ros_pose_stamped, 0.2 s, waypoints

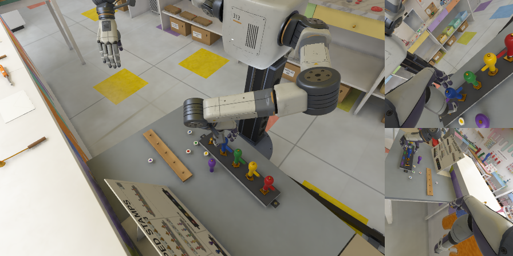R 540 -319 1113, 0 0 -100, 65 76 0, 96, tips 15 -12 123, 21 106 124, 4 106 125, -13 107 122, -28 104 102. L 480 204 959, 0 0 -100, 97 -24 0, 42, tips 15 -18 124, 24 -75 126, 6 -76 125, -10 -40 65, -22 -39 58. Base. Camera 885 500 1638, -42 -48 -77, -71 70 -5
right_pose: {position: {x: 0.5401, y: -0.3190, z: 1.1125}, orientation: {x: 0.343, y: 0.939, z: 0.000, w: 0.000}}
right_gripper: {position: 0.0960}
right_thumb: {thumb_x: 0.0150, thumb_y: -0.0120, thumb_z: 0.1231}
right_index: {index_x: 0.0211, index_y: 0.1057, index_z: 0.1242}
right_middle: {middle_x: 0.0040, middle_y: 0.1063, middle_z: 0.1253}
right_ring: {ring_x: -0.0125, ring_y: 0.1067, ring_z: 0.1216}
right_little: {little_x: -0.0281, little_y: 0.1044, little_z: 0.1022}
left_pose: {position: {x: 0.4804, y: 0.2040, z: 0.9593}, orientation: {x: -0.786, y: -0.618, z: 0.001, w: 0.001}}
left_gripper: {position: 0.0424}
left_thumb: {thumb_x: 0.0154, thumb_y: -0.0181, thumb_z: 0.1244}
left_index: {index_x: 0.0239, index_y: -0.0754, index_z: 0.1256}
left_middle: {middle_x: 0.0059, middle_y: -0.0756, middle_z: 0.1250}
left_ring: {ring_x: -0.0103, ring_y: -0.0402, ring_z: 0.0649}
left_little: {little_x: -0.0217, little_y: -0.0392, little_z: 0.0585}
base: {forward: 0.0000, left: 0.0000, turn_left: 0.000}

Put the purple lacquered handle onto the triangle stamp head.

right_pose: {position: {x: 0.5400, y: -0.3190, z: 1.1125}, orientation: {x: 0.343, y: 0.939, z: 0.000, w: 0.000}}
right_ring: {ring_x: -0.0126, ring_y: 0.1067, ring_z: 0.1216}
left_pose: {position: {x: 0.4821, y: 0.2042, z: 0.9845}, orientation: {x: -0.768, y: -0.640, z: 0.001, w: 0.000}}
left_gripper: {position: 0.0422}
left_thumb: {thumb_x: 0.0154, thumb_y: -0.0185, thumb_z: 0.1244}
left_index: {index_x: 0.0238, index_y: -0.0754, index_z: 0.1256}
left_middle: {middle_x: 0.0058, middle_y: -0.0759, middle_z: 0.1250}
left_ring: {ring_x: -0.0103, ring_y: -0.0402, ring_z: 0.0657}
left_little: {little_x: -0.0216, little_y: -0.0394, little_z: 0.0590}
base: {forward: 0.0000, left: 0.0002, turn_left: 0.000}
